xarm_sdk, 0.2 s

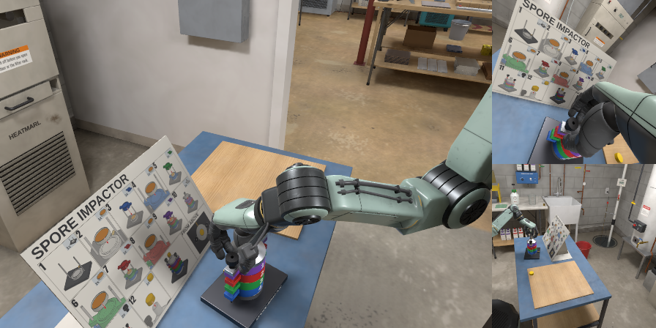R 238 485 963, 0 0 -100, 97 26 0, 37, tips 19 29 148, 31 85 150, 8 86 150, -13 48 77. Base. Camera -191 699 1520, 72 -39 -57, -46 -89 3
arm.set_servo_cartesian([237.9, 485.1, 963.2, 179.8, 0.2, 105.1])
arm.set_gripper_position(273)
arm.move_thumb(18.9, 29.4, 148.5)
arm.move_index(31.1, 85.1, 149.6)
arm.move_middle(7.7, 86.0, 149.6)
arm.move_ring(-13.5, 48.4, 77.4)
base.move(0.0, 0.0, 0.0)

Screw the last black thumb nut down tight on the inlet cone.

arm.set_servo_cartesian([238.4, 486.2, 963.0, 179.8, 0.2, 115.9])
arm.set_gripper_position(261)
arm.move_thumb(18.7, 29.1, 148.5)
arm.move_index(31.2, 83.4, 149.5)
arm.move_middle(7.7, 83.9, 149.6)
arm.move_ring(-13.5, 48.2, 78.7)
